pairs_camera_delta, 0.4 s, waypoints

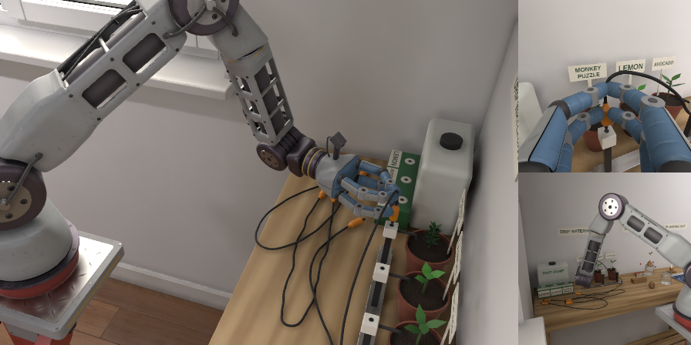R 239 49 956, 78 41 -48, -63 50 -60, 0, tips 19 -1 145, 18 7 146, -18 11 145, -18 -8 145. Base. Camera 809, 0 -77 -63

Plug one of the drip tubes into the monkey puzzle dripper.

position x=+0 y=+9 z=+7 rotation rx=-0.5 ry=+0.2 rz=-0.4 grip=+1 thumb thumb_x=+0 thumb_y=+37 thumb_z=-33 index index_x=+0 index_y=-52 index_z=-52 middle middle_x=+0 middle_y=-50 middle_z=-46 ring ring_x=+0 ring_y=+49 ring_z=-48 | base forward=+0 left=+0 turn_left=+0.0
